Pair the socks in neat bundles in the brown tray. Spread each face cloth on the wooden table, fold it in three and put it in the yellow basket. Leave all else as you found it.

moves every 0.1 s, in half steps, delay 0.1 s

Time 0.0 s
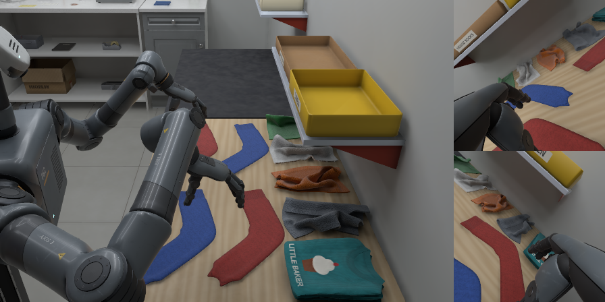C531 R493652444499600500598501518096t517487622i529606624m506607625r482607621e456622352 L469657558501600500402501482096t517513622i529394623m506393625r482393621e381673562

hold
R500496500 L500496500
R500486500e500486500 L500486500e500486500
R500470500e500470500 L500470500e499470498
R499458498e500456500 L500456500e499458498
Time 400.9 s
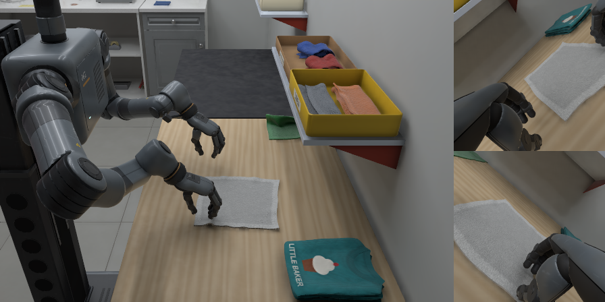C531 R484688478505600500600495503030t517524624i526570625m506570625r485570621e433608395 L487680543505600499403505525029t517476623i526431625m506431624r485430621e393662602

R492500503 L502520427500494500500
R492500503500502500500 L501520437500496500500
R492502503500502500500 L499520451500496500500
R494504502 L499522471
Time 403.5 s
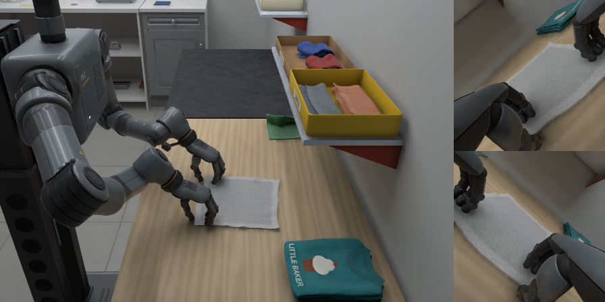C531 R482694479505600500600495501028t516525624i526569625m506569625r486568621e434613397 L487693526505600499402505520028t517476623i525431625m506431624r486432621e396667590

R506506498t504532488i499482494m500490497r500496500 L504506499t503469489i499518495m500509498r500504500
R506504498t504529487i499482494m500490497 L504506499t504470486i499518493m500511496r500503500
R504502499t503520491m500492498r500497500 L504504499t502480490i499514495m500509497r500503500
R504504499t503519490i499485494m500494498r500497500 L503504500t503484492i499514494m500507498r500504500
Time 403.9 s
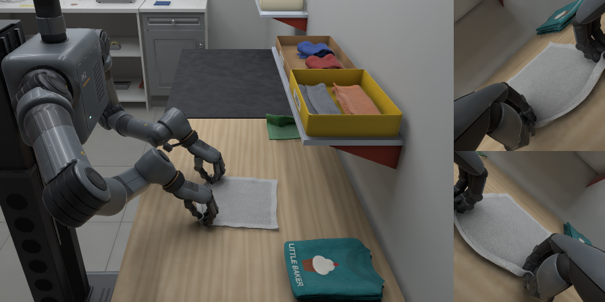C531 R483695479505600500600495501000t518545619i525560623m506560622r486562621e434614397 L489694525505600499402505520000t518452617i525442622m506440621r486438621e397667589

Rt503518491i499485495m500494499r500496500 L504506499t503486494i499514495r500504500
R506506498t503519490i499484494m500493498r500496500 L507506500t503484493i499515495m500506499r500504500
R506506498t503518492i499484495 Lt503485493m500506499r500503500
R507506500t504522489i499482493m500492498r500497500 L507506500t503482491i499516493m500507498r500503500
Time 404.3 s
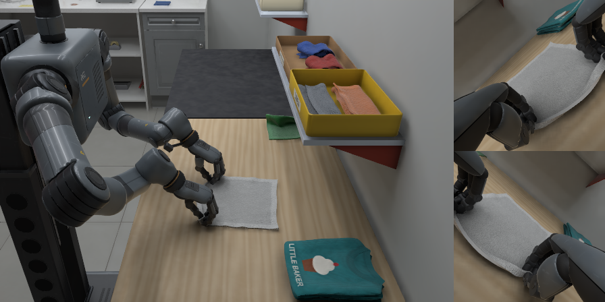C531 R483695479505600500600495501000t517545619i525559623m506559622r486558621e434614397 L489694525505600499402505520000t517453618i524444623m506442622r487443621e398667589

R507506500 L507508500t503484492i499515494m500507498r500503500
R506506498t504524487i498481492m500492497r500498500 L507508500t504480490i499517493m500508498
R506508498m500492497 L507506500r500502500
R506508498i498480492m500491497r500499500 Lt504478488i499518492m500508497r500502500
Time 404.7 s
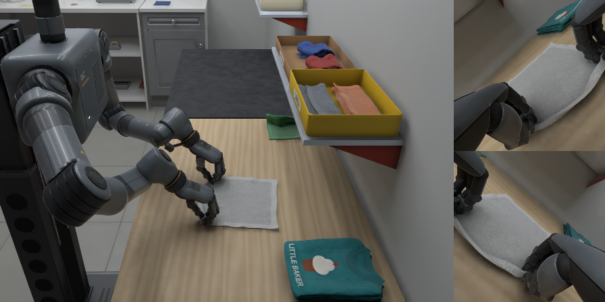C531 R484695479505600500600495501000t517545620i525559624m506558623r487556621e434614397 L490694525505600499402505520000t517453619i524445623m506444623r487445621e399667589

R506506498t504525487r500499500 L507508500t505477487i498519491m500508496r500502500
R506506498m500491496r500499500 Lt505476487r500502500
R506508498t504526486i498480491m500491496r500498500 Lm500508496
Rt504527486m500490496
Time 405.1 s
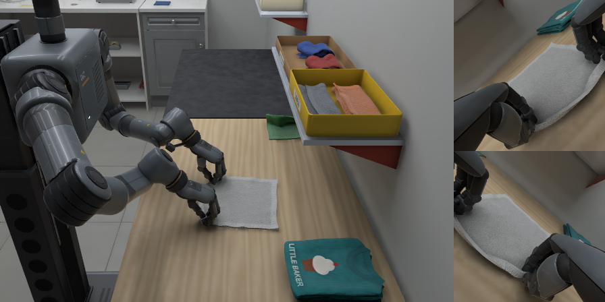C531 R485694479505600500600495501000t517544620i525558624m506557624r487555621e435614397 L491694525505600499402505520000t517453619i524445624m506445623r487448621e399667589

Ri498479491 Li498520491m500509496r500501500
Lt505476486
Rt505527485r500499500
Lt505475486r500501500
Ri498478490m500489495 Lm500510496
hold
R503504498500500503500 L504504502i498520491r500501500
R503498498500500507500t505528484r500499500 L506498501502500506500t505474485i498520490
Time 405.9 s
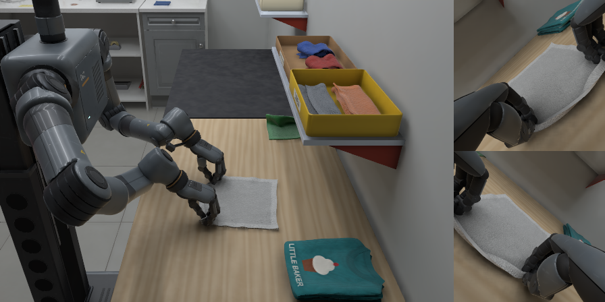C531 R485694479505600500600495501000t517544621i524558625m506557624r487552621e435613397 L491693525505600499402505521000t516453620i524446624m506445624r487449621e399667589

R506490498501500512500 L507490500501500512500i498521490m500510495
R510478497502500516500 L510480500502500516500r500501500
R512472496501500519500 L513472501504500519500t506476486
R513474498501500522500 L513472501502500520500
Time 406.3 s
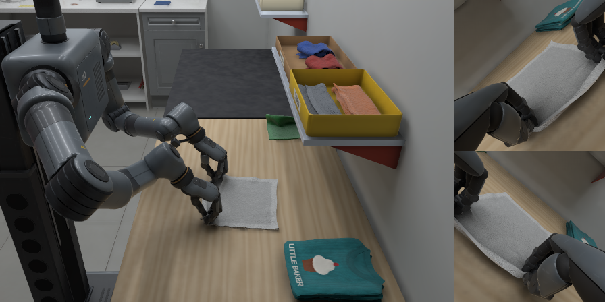C531 R487691478494600501600506501000t517544621i524558625m506557624r487552621e436608397 L492690525494600501402494520000t516451619i524447624m506445624r487451621e406667585

R516476498502500523500 L516476498502500520500
R522478496502500523500 L522478499504500522500
R529480496500500524500 L528480497503500525500e567486476
R532482496502500526500 L533482498503500525500e576478489
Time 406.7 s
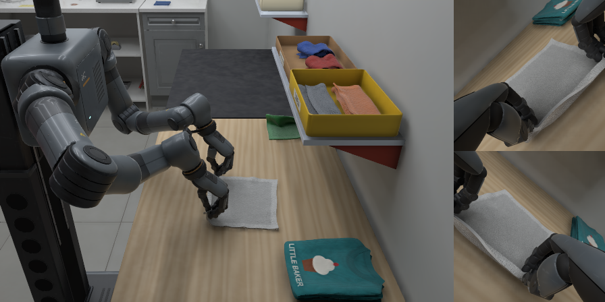C531 R491686477477597502597523501000t517544621i524558625m506557624r487552621e440602398 L496685525477597502405477520000t516451619i524447624m506445624r487451621e418666580

R535484497503500525500 L537484500503500525500e580470498
R538490497503500525500 L537490500503500525500e576466502
R536496496502500523500 L534496500502500523500e565468497
R534502495502500523500 L534502500501500522500
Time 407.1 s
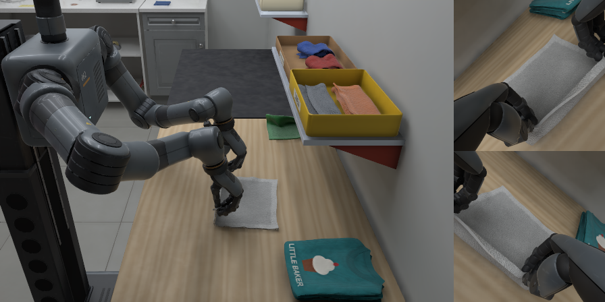C531 R498683477460591504591540501000t517544621i524558625m506557624r487552621e446599402 L503682524460591504411460519000t516451619i524447624m506445624r487451621e434659579

R532508496501500522500 L533508498502500520500m500511495e548472485
R534512495501500519500 L532512496502500520500e549468492
R534518495501500519500 L533518498501500519500e545466494
R533522498501500519500 L533522498501500519500m500511494e543466491
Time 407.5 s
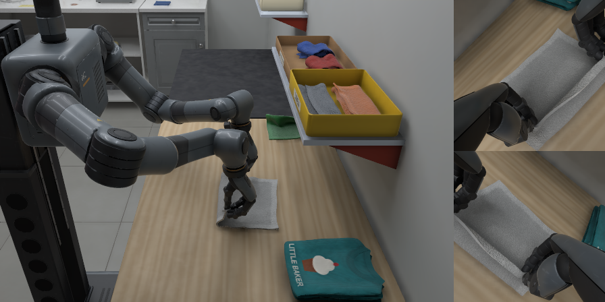C531 R504685476448585505585552502000t517544621i524557625m506556624r487552621e451600406 L509684524447585506417447519000t516450619i524447624m506445625r487451621e442654577

R529522499502500516500 L529524499501500514500e539468492
R522520496501502512500 L523520498503500510500e529474496
R513512498 L514514499502498506500t506476486e518484497
R504506499501500502500t505529484 L506506501
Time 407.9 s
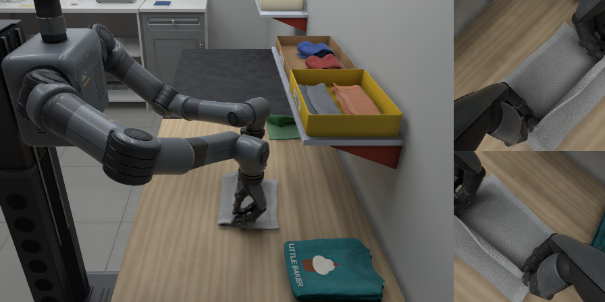C531 R509690476439579506579562502000t517544621i524557625m506556624r487552621e457604413 L515689524438578507424438518000t516450619i524447624m506445625r487451621e451647575

hold
hold
Li498521490
Ri498478490m500489495
Lr500501500
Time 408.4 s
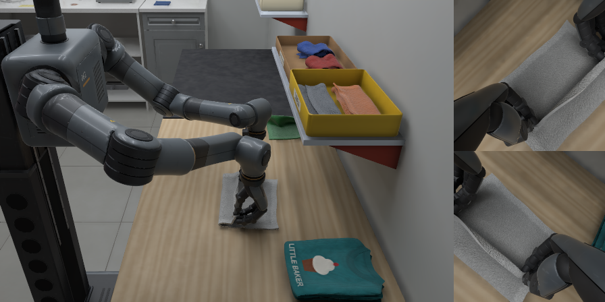C531 R509690476438578507579562503000t517544621i524558625m506557624r487552621e457604413 L515689524438578506423438518000t516450619i524447624m506445625r487451621e451647575

R500500497r500499500
Lm500512494
hold
hold
R498500501498500497500 L504498499499500496500t506475485
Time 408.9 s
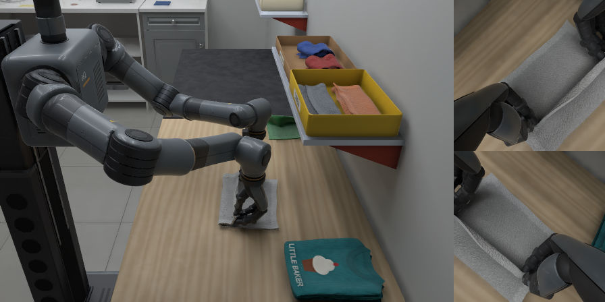C531 R509690476438579507579562503000t517544621i524558625m506557624r487551621e457604413 L515689524438578506423438518000t516451619i524447624m506445625r487452621e451647575

R498498501498500494500 L509496499499502491500
R498496501499500488500 L512496499499502488500
R498494501498500484500 L513496498498500487500t506476486
R498496501498500484500t503521490i499483493m500492497r500502500 L513496498497500485500t505483492i499515493m500508496r500498500
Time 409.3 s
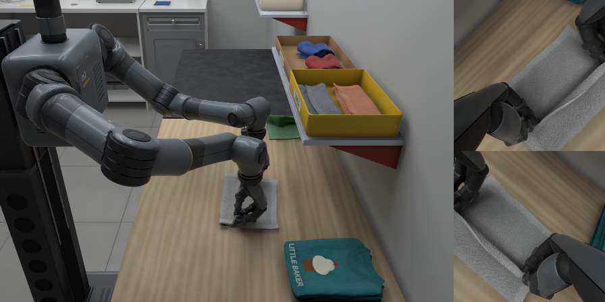C531 R509690476444582506583556502000t517544621i524558625m506557624r487551621e456603412 L517688523444582506420444519000t516451619i524447624m506445625r487452621e451647576

R500498500498500487500t501504499i499493498m500498499r499506500e494490492 L509498499498500484500t502499500i500505498m500502498r499494500
R500500500498500487500t500491502i500501500m500502500r499508500 L504500499499500486500t501514504i501495500m500496500r499493499
R503498500498500487500t500490502 L503500500498500487500t501513504i500497500m500498500r499493500
R503500500499500488500t500486502i500504499m500506500r499507500 L502500499497500490500t502517503i501493500m500492501r499491500
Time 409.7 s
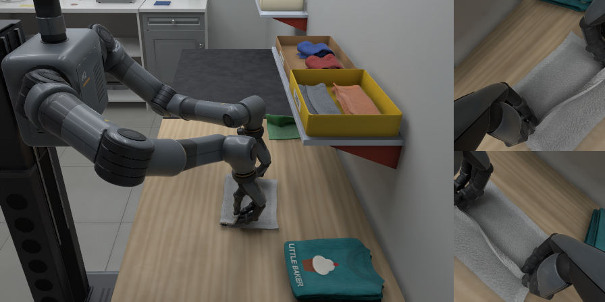C531 R510689476454589504589546501003t517538623i524558625m506558624r486558621e453602409 L519688523454589505413454520000t516460623i524444624m506443624r487445620e448649579

R504500499499500488500t500493501i500503499m500503500r500503500 L502500499499500488500t501506501i500497500m500498500r500496501
R506502498499500488500t500494500i501506500m500505500r500505500 L502500499498500487500t500507500i501493500m500493500r499493500
R506502498501500487500t500498500i500503500 L503500500498500487500t500501500i500498500m500498500r500498500
R506500501499500486500t500496500i500505500m500505500r500505500 L503502500498500487500t500506500i501494500m500494500r499494500
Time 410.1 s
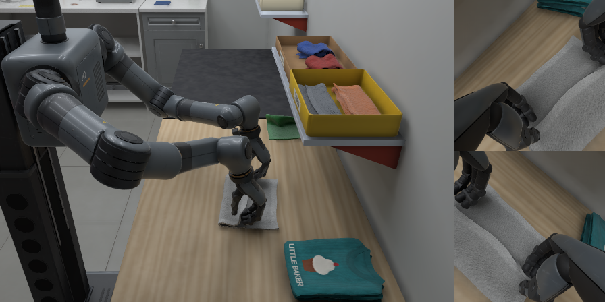C531 R511690476462592504592538501017t517530623i525564624m506563624r486563621e452602408 L520688523462593503410462520015t517469624i525438624m506437625r486438621e446651581

R507500500498500484500i500503500 L506500501499500486500t500504500
R510500500498500480500 L507500500499500481500
R512500499498500477500 L509502499498500477500r500498500
R514500499497500475500 L512502499496500474500
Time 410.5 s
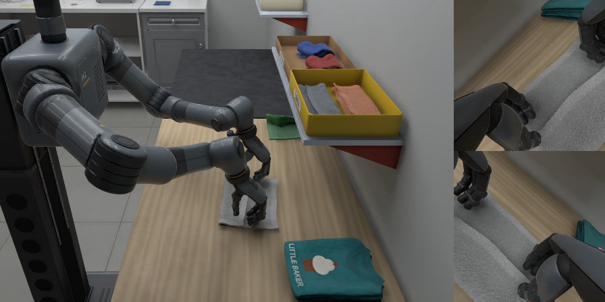C531 R514690476473596502596527500023t517527623i525566624m506567624r486566621e450603407 L522689523473596503406473520022t517472624i525434624m506434625r486434621e444652583

R516502498497500472500t500497500i500503500m500502500r500503500 L516502498497500472500t500502500i500498500m500498500r500498500
R520502500497498472500 L518502497497500472500t500503500i500497500r500498500
R522504499498500477500t500498500 L520502498498500477500i500498500m500498500r500498500
R526502498500500483500 L522502496497500482500
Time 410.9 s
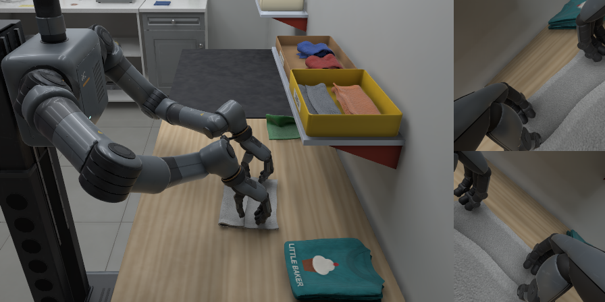C531 R519690475494600500600506500028t517525623i526569624m506568624r485569621e448608405 L527689522495600501402495521027t517475624i525431624m506432625r485431621e439655586

R528500497499500488500 L524502500499500488500
R535498497499500496500e514498512 L529498499499500496500
R540496498500500503500e523488518 L535494497
R543494498499500506500e525488521 L538494497500500503500
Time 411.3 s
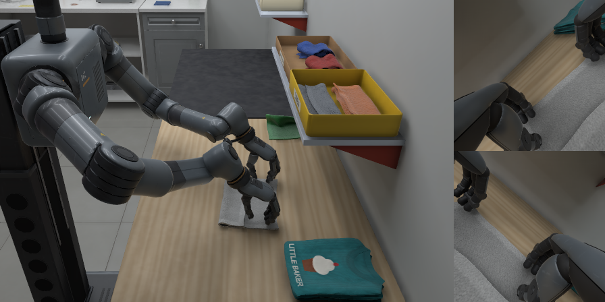C531 R525690475499600500600501500028t517525623i526569624m506569624r485569621e449609406 L532689522500600500402500521028t517475624i525431624m506431625r485431621e440654586

R540494498500500507500e522494521 L536494499501500504500
R533494498 L529496499
R523498498 L519500499
R513508498 L512508499
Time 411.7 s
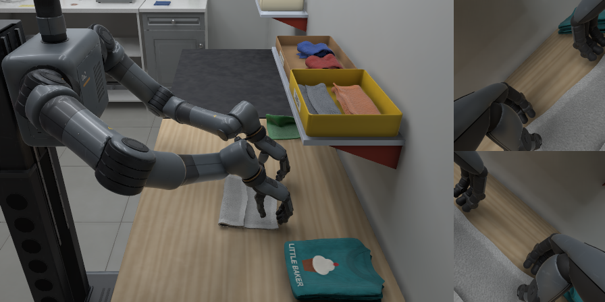C531 R533689474495600500600505500028t517525623i526569624m506569624r485569621e454607411 L539688521497600500402497521028t517475624i525431624m506431625r485431621e446651582

R509514499t500499500m500501500 L507512500t500501500i500499500m500499500r500499500
R506516498 L504516499
R503514500 L502514499
L500508500
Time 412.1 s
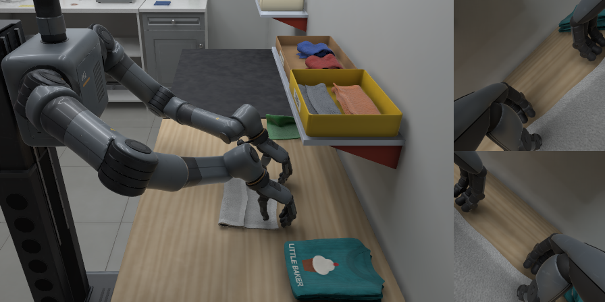C531 R535693474495600500600505500029t517524623i526569624m506569624r485569621e454609412 L541691521497600500402497521029t517476624i526431624m506430625r485430621e446651581

hold
R500500500
R500500500
L500500500
R500502500 L500502500
R500504500 L500506500
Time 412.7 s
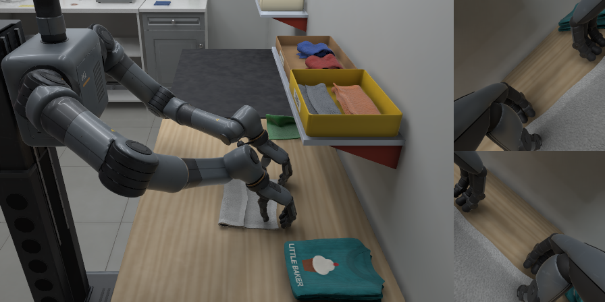C531 R535693474495600500600505500029t517524623i526569624m506569624r485569621e454609412 L541691521498600500402498521029t517476624i526430624m506430625r485430621e446651581

R500506500 L500506500
R500508500 L500506500
R499508498 L498506501
R497506500 L498508501
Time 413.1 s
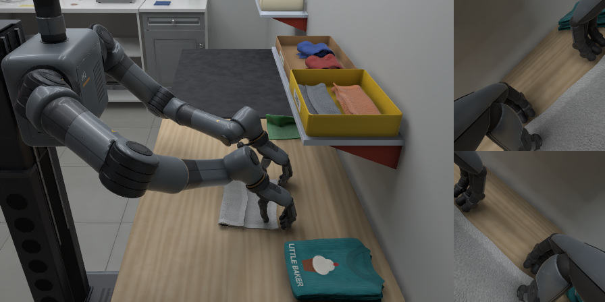C531 R535694474495600500600505500029t517524623i526569624m506569624r485569621e454610413 L541693521498600500402498521029t517476624i526430624m506430625r485430621e446651580

R498506501 L500508500
R500508500 L500508500
R500508500
R500508500500500503500t500501500i500499500m500498500r500499500 Lt500498500i500502500m500502500r500502500
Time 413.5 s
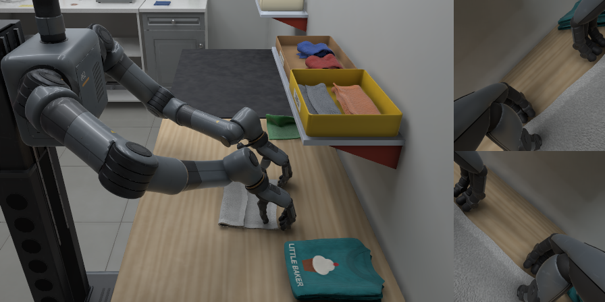C531 R535695474495600500600505500029t517524623i526569624m506569624r485569621e454611413 L541693521498600500402498521029t517476624i526430624m506430625r485430621e446651580

R497510500t501506499i500498500r500495500 L498508501t501492498i500504499m500502499r501506500
Rt501515497i499493499m500496499 L496508501t502482496i499509498m500505499
R494508499t503526492i499487497m500493498 L497508502t503471490i499515496m500508497
R493508500t504534485i498480493m500490496r500497500 L498508501t504468486i499517494m500510496r500502500
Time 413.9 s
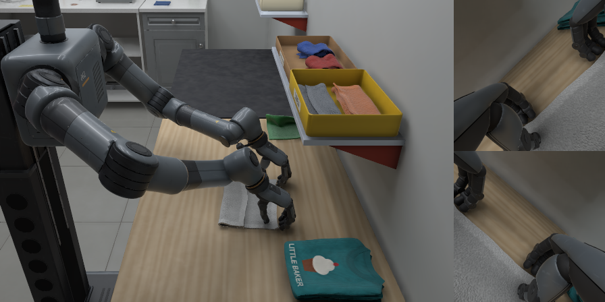C531 R535695474495600500600505500017t517532622i525566624m506567624r486565621e454611413 L540693521498600500402498521015t517466621i525437623m506434624r486435621e445651581

R494508499t504527487i499483494m500490497r500497500 L497506502t503476489i499514495m500509497r500503500
R494506499t502517492m500492498r500496500 L494506502i499514495m500508498r500504500
Rt502510496i499488496m500495499r500496500 Lm500508498
R494506499t502507498i499489497m500496500r500496500 L494508502t503480490i499517494m500509498r500504500
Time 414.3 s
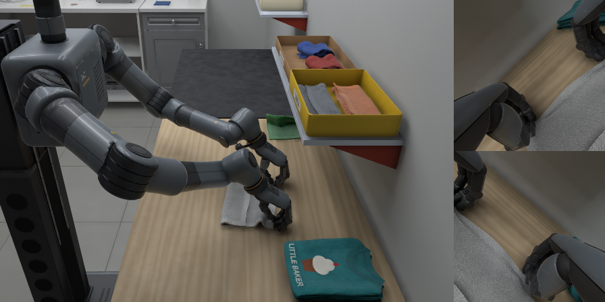C531 R533695474495600500600505500000t518552615i525558622m506557621r486561621e454611412 L539694521498600500402498521000t518455619i525440623m506438623r486439621e444652581

R494506499t499481508i500503502m500503503r500500499 L494508502m500509497
R493508500t500489506i500502501m500503502r500498500 L494510502t503480490m500510497r500503500
R493510500t501499502i500497499m500500501r500498500 L495510504t504479489i499518493m500510497r500503500
R493510500t502516494i499491497m500495498r500497500 L495510504
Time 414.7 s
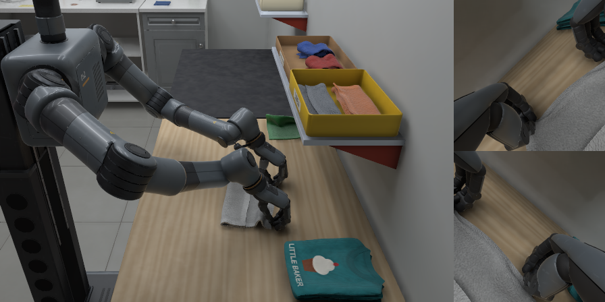C531 R533695474495600500600505500000t517542621i525559623m506559624r486559621e454611412 L539693521498600500402498521000t517454619i525441623m506441623r486442621e444652581

R493508500t504526486i499485494m500492496 L495510504t504478488i498519492
R494508499t503521489r500498500 L494510502m500510496r500502500
R494508499t504519489i499486494m500494497 L492510503t504477488i498519492
R494508499t505520488i499484493
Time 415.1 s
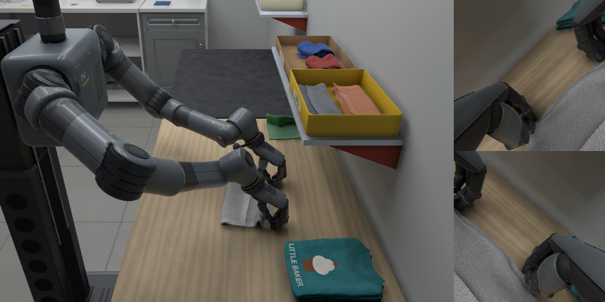C531 R532695474495600500600505500000t516551618i524557623m506555622r487556621e453611411 L538693522498600500402498521000t517453619i525441624m506441623r487445621e443653582

Rm500494498 L495510504i498520492m500510496
L497510502t504477487m500511496r500501500
Rt505520488m500493497
Rr500499500 Li498521491m500512496r500501500
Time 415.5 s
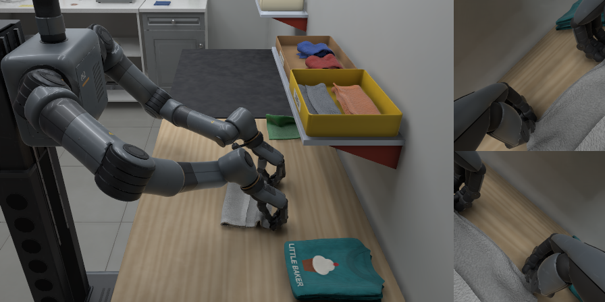C531 R532695474495600500600505500000t516551618i524557623m506555622r487555621e453611411 L537693522498600500402498521000t518453619i525442624m506442624r487446621e443653582

Lr500501500
Lt504476487
Lr500501500
Lt504475486i498520491m500512495r500501500
R502500499500500500500 Li498521491r500502500
R500500500 Li498521490
R499498498m500493497 Lt504475485
R498490501t504512494i499487496m500495499r500501500 Li498521490m500513494
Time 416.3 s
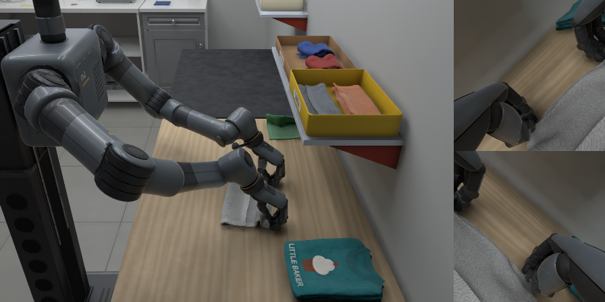C531 R531695474495600500600505500000t516552618i524557623m506555622r487554621e453611411 L537693522498600500402498521000t517453620i524443625m506443625r487449621e443653582

R501484502500500497500t501495502i500497500m500501501r500504500
R504488499t500483505i500503501m500505501r499506500
R506496498499500498500i500503501m500505501
R507500500499500498500t500484503i501506501m500507501r499506500
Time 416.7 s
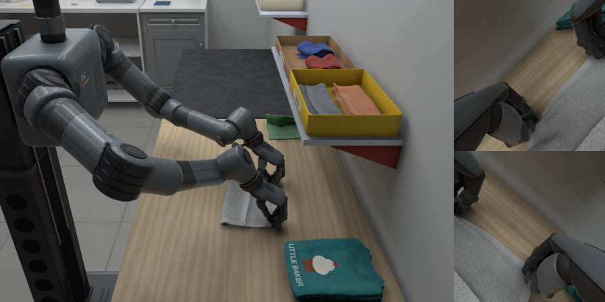C531 R531693474496600500600504500000t517546620i524557624m506556623r486558621e452610410 L537693522498600500402498521000t517453620i524444624m506443624r487449621e443653582

R506500501t500493502i500503501m500503501r500503500 Lt505474485
R506500501t500493500i501505500m500506500r500505500
R507500500502500499500t500497500i500502500m500503500r500502500
R510500500500500497500t500494500i501506500m500506500r500505500
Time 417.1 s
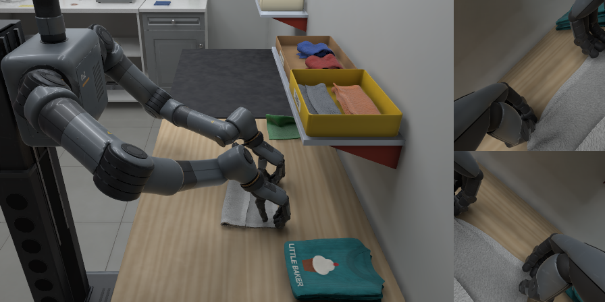C531 R533693474497600500600503500017t517530623i525563625m506564624r486564621e453610411 L537693522498600500402498521000t517453620i524444624m506443625r487449621e443653582

R510500500t500498500i500502500m500502500r500502500
R508500501t500495500i500505500m500504500r500505500
hold
hold
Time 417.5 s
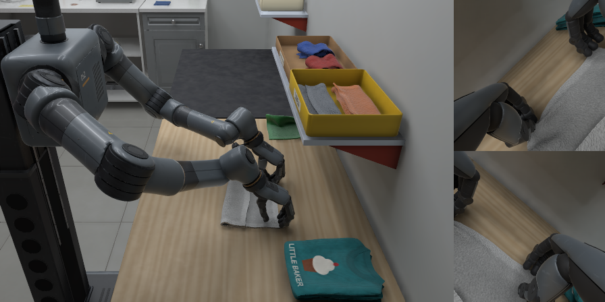C531 R534692474498600500600502500026t517526623i525568625m506568624r486568621e453611411 L537693522498600500402498521000t517453620i524444624m506443625r487449621e443653582

R503502500m500501500
hold
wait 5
R503500500
hold
